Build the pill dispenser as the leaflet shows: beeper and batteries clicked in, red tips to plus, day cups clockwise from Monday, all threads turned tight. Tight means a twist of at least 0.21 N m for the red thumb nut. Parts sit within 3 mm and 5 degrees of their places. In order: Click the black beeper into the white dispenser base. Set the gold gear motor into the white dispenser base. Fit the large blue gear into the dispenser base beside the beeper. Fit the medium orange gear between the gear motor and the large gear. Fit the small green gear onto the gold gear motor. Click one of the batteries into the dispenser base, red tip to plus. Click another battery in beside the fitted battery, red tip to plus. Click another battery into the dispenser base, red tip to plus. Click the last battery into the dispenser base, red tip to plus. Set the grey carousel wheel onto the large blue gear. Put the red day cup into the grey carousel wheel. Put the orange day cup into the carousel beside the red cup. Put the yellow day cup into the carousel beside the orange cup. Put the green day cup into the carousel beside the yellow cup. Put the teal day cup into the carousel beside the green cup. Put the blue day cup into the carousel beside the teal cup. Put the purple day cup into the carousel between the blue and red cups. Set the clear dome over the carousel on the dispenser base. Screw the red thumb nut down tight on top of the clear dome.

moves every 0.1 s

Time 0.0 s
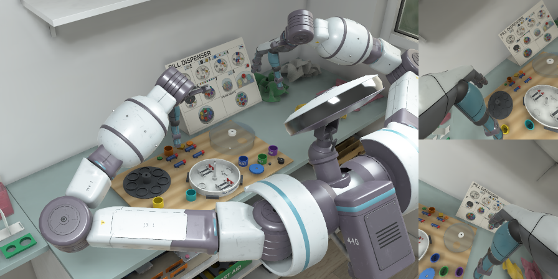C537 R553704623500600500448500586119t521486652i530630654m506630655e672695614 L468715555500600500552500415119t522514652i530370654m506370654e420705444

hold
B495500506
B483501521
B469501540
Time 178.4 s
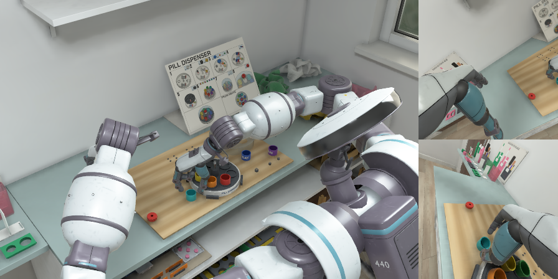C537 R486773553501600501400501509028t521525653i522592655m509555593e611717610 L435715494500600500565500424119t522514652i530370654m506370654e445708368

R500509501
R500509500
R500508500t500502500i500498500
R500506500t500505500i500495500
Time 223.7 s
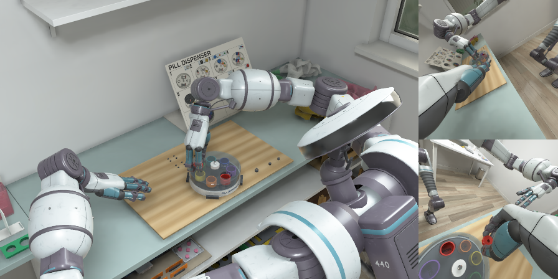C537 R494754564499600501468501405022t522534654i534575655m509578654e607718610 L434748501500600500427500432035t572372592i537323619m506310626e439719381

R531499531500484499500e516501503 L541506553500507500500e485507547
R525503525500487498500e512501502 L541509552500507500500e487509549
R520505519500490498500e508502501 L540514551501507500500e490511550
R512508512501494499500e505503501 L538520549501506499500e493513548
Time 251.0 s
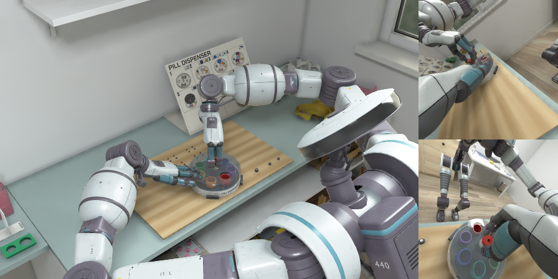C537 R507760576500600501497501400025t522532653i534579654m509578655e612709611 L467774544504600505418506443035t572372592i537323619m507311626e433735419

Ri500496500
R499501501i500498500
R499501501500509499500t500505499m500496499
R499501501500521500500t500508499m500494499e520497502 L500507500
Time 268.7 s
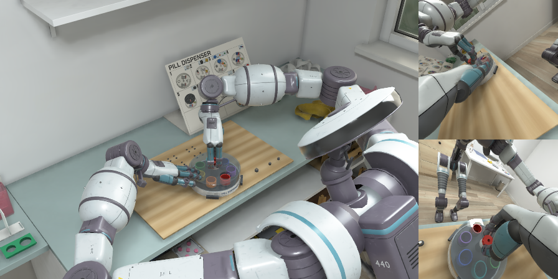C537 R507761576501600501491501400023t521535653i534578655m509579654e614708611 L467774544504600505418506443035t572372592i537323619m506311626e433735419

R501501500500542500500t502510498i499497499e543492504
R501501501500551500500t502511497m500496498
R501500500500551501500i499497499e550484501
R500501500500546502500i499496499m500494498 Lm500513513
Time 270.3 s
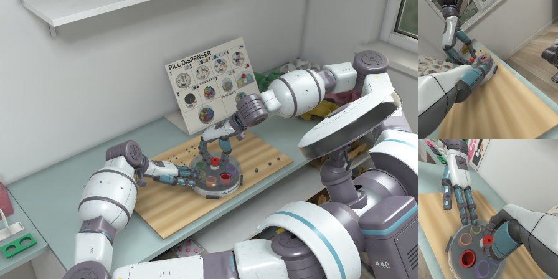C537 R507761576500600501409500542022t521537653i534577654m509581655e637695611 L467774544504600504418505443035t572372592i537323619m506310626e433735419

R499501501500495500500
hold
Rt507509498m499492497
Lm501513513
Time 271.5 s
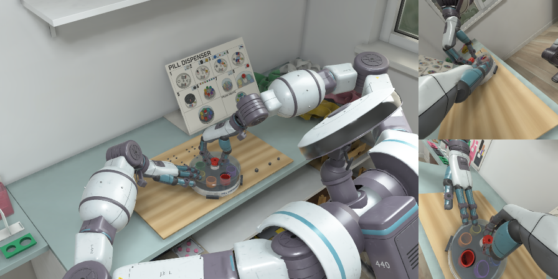C537 R507761576500600501407500537020t522537653i534576654m508579654e638696611 L467774544504600504418505443035t572372592i537323619m506311626e433735419

R499500501500508500500e496494500
R499500502500516500500 Lm501513513
R499500502500520499500
R499500502500520499500
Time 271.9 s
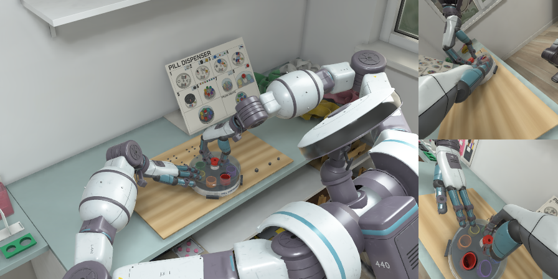C537 R507761576501600500414500552020t520537653i534576654m508579654e634694611 L467774544503600504418505443035t572372592i537323619m506310625e433735419

R500500502500516500500 Lm501513513
R500500502501511500500
R500501501500498500500
Lm501513514
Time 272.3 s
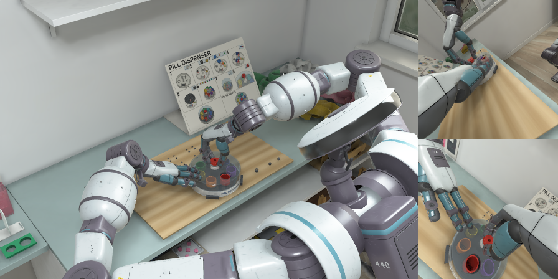C537 R507761576501600501421500562019t520537653i535576654m508579654e631694611 L467774544503600504418505443035t572372592i537323619m506310625e433735420

hold
hold
Lm502513513
Rt508525492m500486494
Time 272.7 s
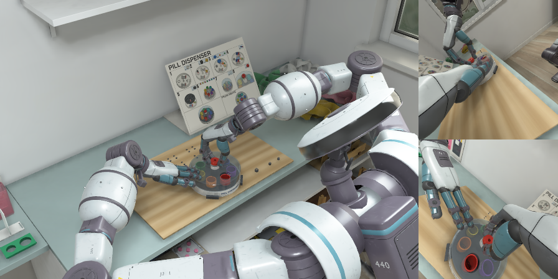C537 R507761576501600500419500559019t521537653i535576654m508579654e632695611 L467774544504600504418505443036t572372592i537323619m506310626e433735419

R499500502500504500500 Lm502513513
R499500502501508500500
R499501502501510499500
R499501502501509499500e491495500
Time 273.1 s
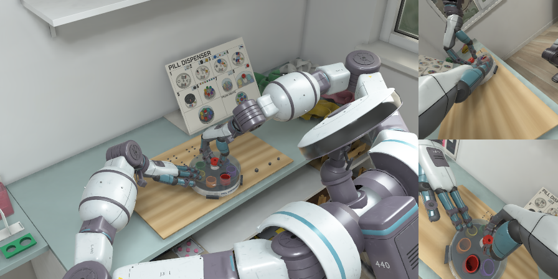C537 R507761576501600501424500565020t520537653i535576654m508579654e630694611 L467774544504600504418505442035t572372592i537323619m506310626e433735419

R499501501500498500500
hold
Rt510525492i497489497m500485494 Lm502513512
hold
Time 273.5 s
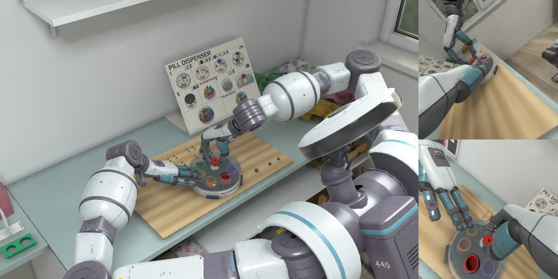C537 R507761576501600501422500563020t521537653i535576654m508579654e630694611 L467774544504600504418505442035t572372592i537323619m506311626e433735419

hold
R500501501t506515496i498493498m500491497
Rt501503499i500499499m500498499
Rt500499500i500501500m499500500 Lm501513513
Rm500501500
Rt501500500i500501500
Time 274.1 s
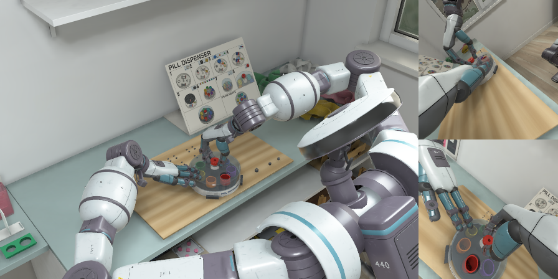C537 R507761576501600501423500563024t520535653i535578654m508581655e631694611 L467774544503600504418505443035t572372592i537323619m506310625e433735419

Rt501499500i500501500m500501500 Lm502513514
Rt501496500i500504500m500504500
Rt501492500i500510500m500508499
Ri499512500m501508500
Rt500496500i499507500m501504500 Lm501513513
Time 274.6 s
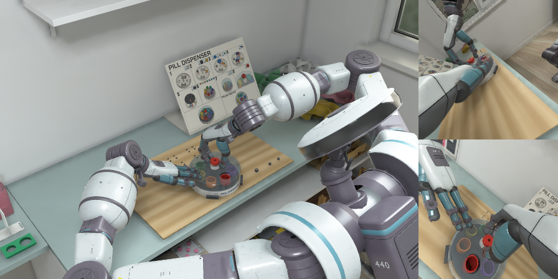C537 R507761576501600501423500564038t521528653i535587654m508588654e630694611 L467774544504600504418505442035t572372592i537323619m506310626e433735419

Ri499502500
Lm501512512
R499498500 L500505499m501513512
R499492500i500499500 L500499499
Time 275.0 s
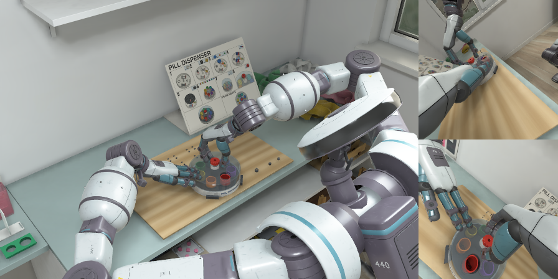C537 R507760576501600501423500564041t521527653i534589654m509588655e630694611 L467773544503600504418505443035t572372592i537323619m506311626e433735419

R500484501 L498490498
R502475501 L495480496
R509469501t500497500i500503500m500503500 L491471491m501510509
R520465501t500496500i500505500m500505500e524483497 L484464485m501500500e497479492
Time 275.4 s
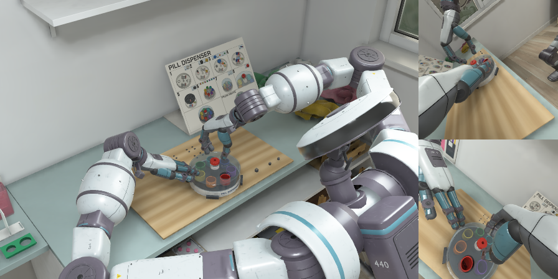C537 R509750577500600501423500564043t521526653i534590654m509590655e633690610 L464765542501600501418501443029t572372592i537323619m507324638e433732420

R534465502e538484495 L477464477m499491492
R546466504e551488493 L469469470m499489490
R554471504e559496491 L466477466m499491491
R557477505e563501488 L465482466
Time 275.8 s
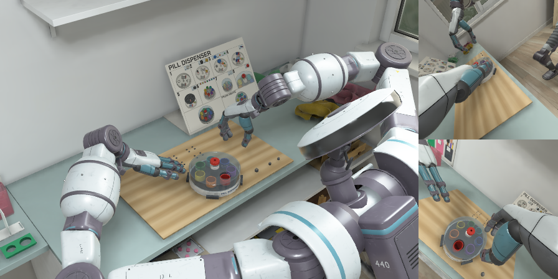C537 R528737578500600501423499564049t521524653i534593654m509593655e652686608 L452753530500600501418500443035t572372592i537323619m507312627e432725410

R555483505e561505486 L467484469
R550488504e555507485 L472486474
R542493504 L477489479
R534497503 L483492485
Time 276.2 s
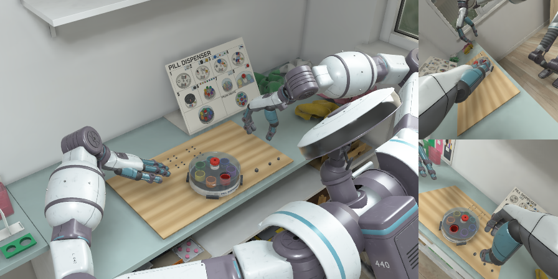C537 R547733579500600500423499563049t521523653i534593654m509593655e674689602 L442748519500600501418501443035t572372592i537323619m507311626e433722401

R526501503 L489496491
R517504502 L495498496
R509505501
hold
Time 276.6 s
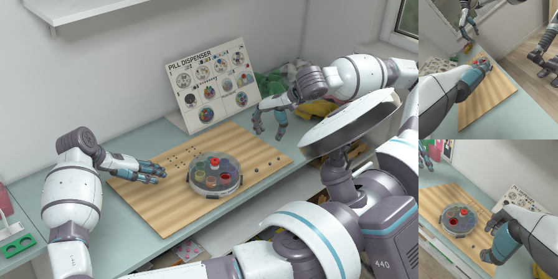C537 R553734579500600500423500563049t521523653i534593654m509593655e683692599 L440747518500600501418500443035t572372592i537323619m507311626e434721400

R500501500
hold
hold
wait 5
R501500500
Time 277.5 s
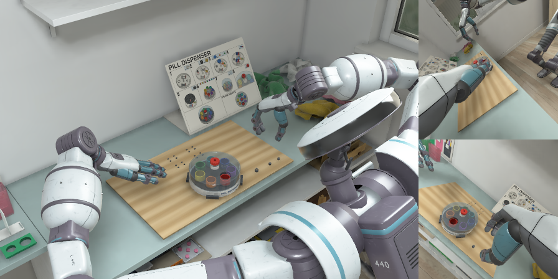C537 R553734579500600500423500563049t521523653i534593654m509593655e683692599 L440747518500600500418500443035t572372592i537323619m507311626e434721400

hold
hold
hold
hold
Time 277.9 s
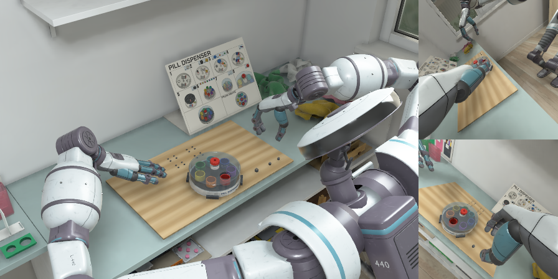C537 R553734579500600500423500563049t521523653i534593654m509593655e683692599 L440747518500600500418500443035t572372592i537323619m507311626e434721400

hold
hold
hold
hold
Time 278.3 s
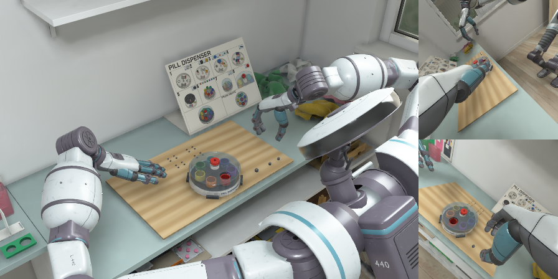C537 R553734579500600500423500563049t521523653i534593654m509593655e683692599 L440747518500600500418500443035t572372592i537323619m507311626e434721400

done
